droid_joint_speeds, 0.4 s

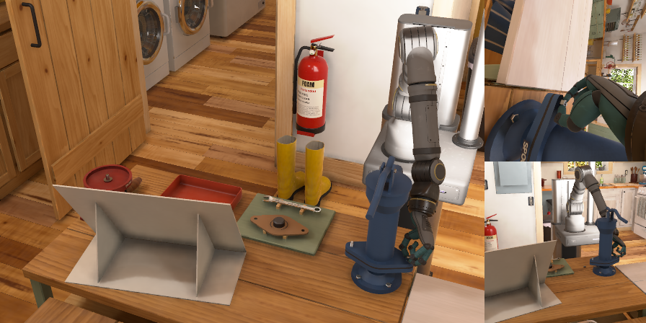R joints 2 25 20 125 43 -22 -90, 513 91 78, 36 -45 -82, 74 67 -4, 4, tips 14 27 91, 15 50 92, 6 38 53. Torso joints 565. Base. Camera 1649 198 1035, -77 -36 -53, -41 91 -2

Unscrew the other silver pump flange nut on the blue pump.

[0.02, -0.01, 0.01, 0.01, -0.05, 0.01, 0.02, 0.87, 0.000, -0.014, 0.000, -0.003, 0.019, -0.002, 0.000, 0.000, 0.000, 0.000, 0.000, 0.000, 0.000]
